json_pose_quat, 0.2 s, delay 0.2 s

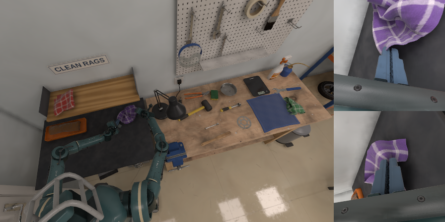R 736 -152 52, 63 56 -54, -15 -60 -79, 3. L 667 14 38, 82 -19 -54, -57 -20 -79, 2. Base. Camera 59 -371 1218, 47 -3 -88, -14 -99 -4
{"right": {"position": [0.736, -0.152, 0.052], "rotation": [0.396, -0.852, 0.211, -0.271], "gripper": 0.003}, "left": {"position": [0.667, 0.014, 0.038], "rotation": [0.230, -0.652, 0.588, -0.420], "gripper": 0.002}, "base": [0.000, 0.000, 0.000]}

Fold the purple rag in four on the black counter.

{"right": {"position": [0.735, -0.154, 0.048], "rotation": [0.396, -0.852, 0.211, -0.270], "gripper": 0.000}, "left": {"position": [0.665, 0.013, 0.036], "rotation": [0.230, -0.653, 0.587, -0.419], "gripper": 0.000}}
